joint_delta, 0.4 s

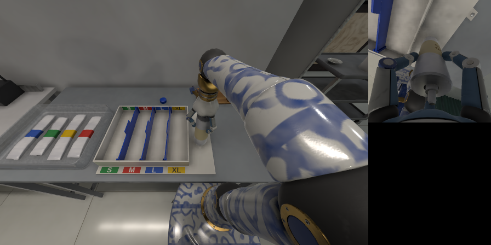R joints 7 -14 18 116 4 78 100, 331 74 160, -1 0 -100, 1 -100 0, 55, tips 0 -34 146, 31 18 146, -31 19 146. Torso joints 463. Base. Head 0 52. Camera 16 151 569, 62 0 -78, 0 -100 0

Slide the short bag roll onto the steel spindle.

R500501501504500495500499t500499500i501500500m499500500 B500500500 E499499
